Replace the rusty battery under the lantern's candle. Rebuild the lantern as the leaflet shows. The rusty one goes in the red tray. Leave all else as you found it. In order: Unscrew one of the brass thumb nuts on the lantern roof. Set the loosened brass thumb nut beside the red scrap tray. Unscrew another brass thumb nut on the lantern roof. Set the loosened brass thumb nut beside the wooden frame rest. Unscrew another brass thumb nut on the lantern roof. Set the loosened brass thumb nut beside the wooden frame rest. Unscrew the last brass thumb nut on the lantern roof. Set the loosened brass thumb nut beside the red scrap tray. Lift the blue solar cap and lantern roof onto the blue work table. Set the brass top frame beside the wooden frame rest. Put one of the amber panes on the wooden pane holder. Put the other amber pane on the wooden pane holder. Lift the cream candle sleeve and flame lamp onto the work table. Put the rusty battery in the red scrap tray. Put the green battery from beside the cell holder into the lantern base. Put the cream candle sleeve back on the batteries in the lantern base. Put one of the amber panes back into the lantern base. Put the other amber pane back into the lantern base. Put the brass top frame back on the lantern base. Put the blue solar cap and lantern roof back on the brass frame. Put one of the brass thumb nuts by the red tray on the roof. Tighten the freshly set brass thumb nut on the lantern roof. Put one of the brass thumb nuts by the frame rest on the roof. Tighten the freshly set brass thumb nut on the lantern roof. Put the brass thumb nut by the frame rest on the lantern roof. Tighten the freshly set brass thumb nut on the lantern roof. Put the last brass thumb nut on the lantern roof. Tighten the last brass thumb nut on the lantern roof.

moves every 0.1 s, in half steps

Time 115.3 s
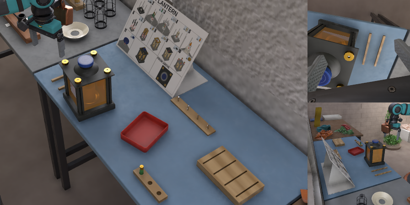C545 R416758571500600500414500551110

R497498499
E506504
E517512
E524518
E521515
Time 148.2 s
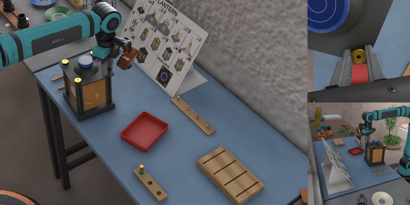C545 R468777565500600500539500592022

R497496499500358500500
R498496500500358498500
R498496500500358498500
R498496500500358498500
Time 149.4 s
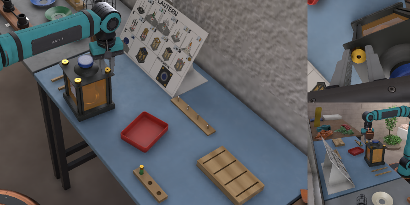C545 R468776565500600500411500454022

R497494501500360500500
R497494500500360500500
R497494500500364500500
R497494499500398500500
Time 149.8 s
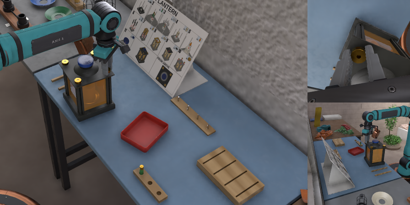C545 R468776565500600500472500404022

hold
R498498500500480500500
hold
hold
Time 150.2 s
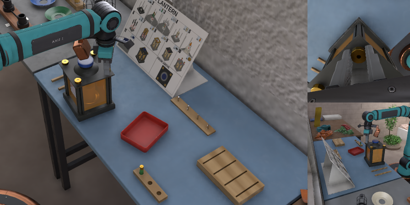C545 R468776565500600500496500400022

hold
R498478498
R498460498
R498440494500508500500
R498434488500522500500
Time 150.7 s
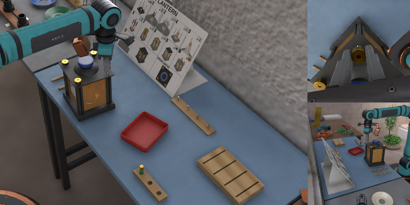C545 R468771565500600500496500400022

R497444476500548500500
R497460466500574500500
R496482458500590500500
R496496453500598500500
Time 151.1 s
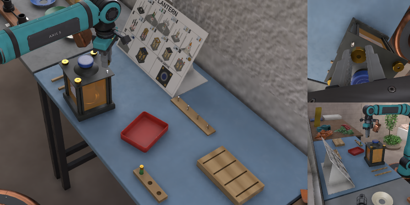C545 R468764561500600500461500408022

R498508449500608500500
R498516443500620500500
R497524440500630500500
R498528438500636500500
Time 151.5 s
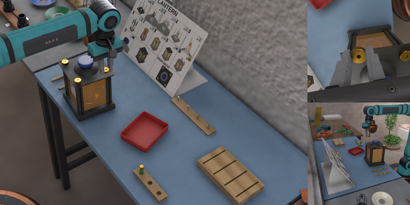C545 R468767552500600500413500451022

R496534438500638500500
R498540436500638500500
R497546437498634500500
R497556440498630498500
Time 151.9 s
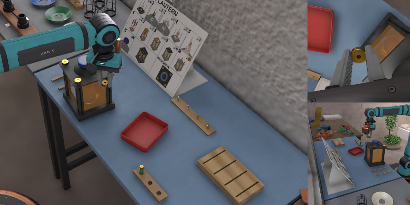C545 R468773541499600501404499528022

R497582447498620499500
R497604454499604498500
R498612464500578500500
R498606473501556499500
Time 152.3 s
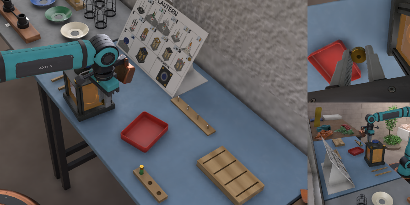C545 R468789534500600500439500579022

R498608480501542498500
R497614483501534498500
R496622486500528500500
R498618490500522500500
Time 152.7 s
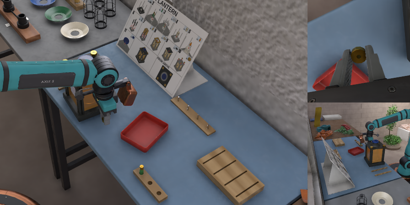C545 R468808531500600501458499591022

R498596495
R497570497
R496538498
hold
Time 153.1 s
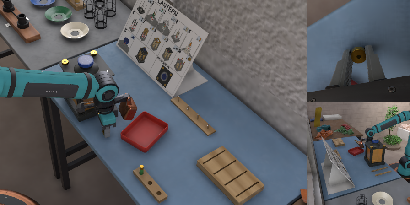C545 R468822530500600501463499593022

R498502499
hold
R498498499500502500500
hold
hold
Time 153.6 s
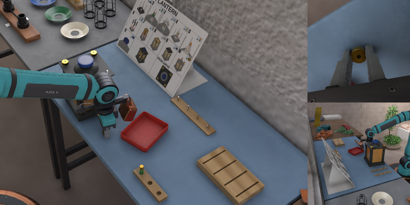C545 R468823530500600501464499593022

hold
R498498499500500500514
hold
hold
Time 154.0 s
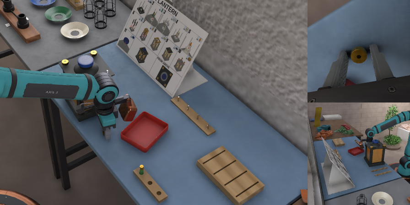C545 R468823530500600501464499593036

hold
R498488499
R498472499
R498444499500502500500
R496414500500506500500
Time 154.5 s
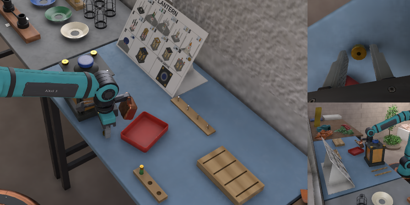C545 R468819530500600501464499593036

R492384505500520500500
R483364511500540500500
R475356517500568500500
R466364526500596500500
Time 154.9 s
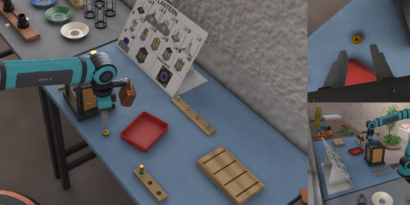C545 R466799531500600501482499598036

R460380531500616500500
R455398534500626500500
R454414535500628502500
R455424534501628502500
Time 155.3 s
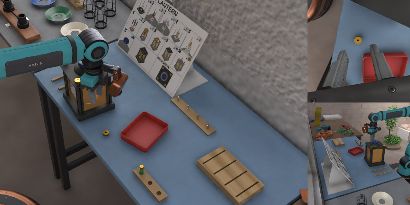C545 R459781537501600500549499587036

R455432534501628502500
R456442534501628502500
R455452535500628503500
R455464535501628503500
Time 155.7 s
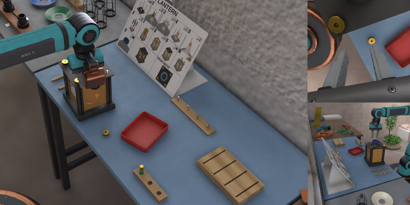C545 R452771543501600501595499532036

R457474534499626502500
R459480533500620500500
R463486530500608502500
R470490523500584502500
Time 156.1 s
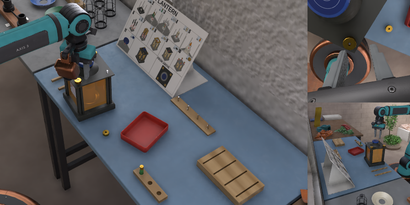C545 R446767549501600500593499463036

R478492515501560502500
R488494507500534500500
hold
R497498500
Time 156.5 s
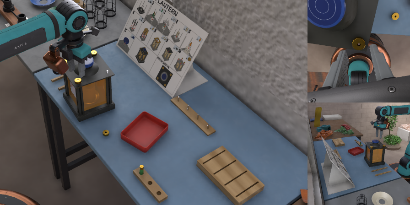C545 R443767551500600500580500440036

hold
hold
R499500498
R499510498
R499522498
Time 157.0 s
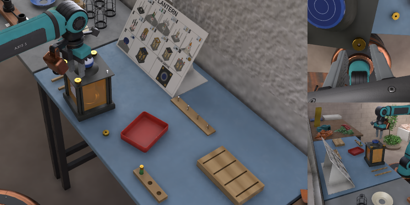C545 R443768551500600500580500440036

R499538498
R499546498
R499546498
R499536498
